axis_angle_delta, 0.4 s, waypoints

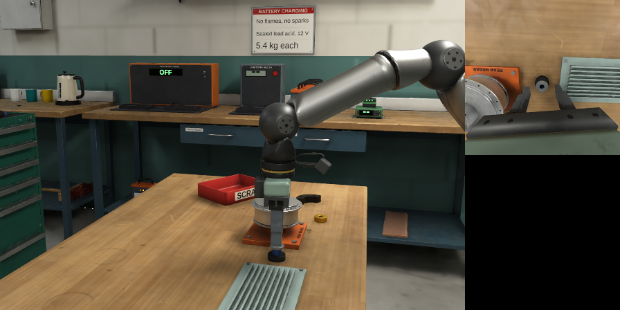R 576 199 54, 0 0 -100, -13 99 0, 50. Camera 418 1104 406, 26 -94 -21, -96 -27 0

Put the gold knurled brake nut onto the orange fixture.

position: 0.1 -0.1 -4.0
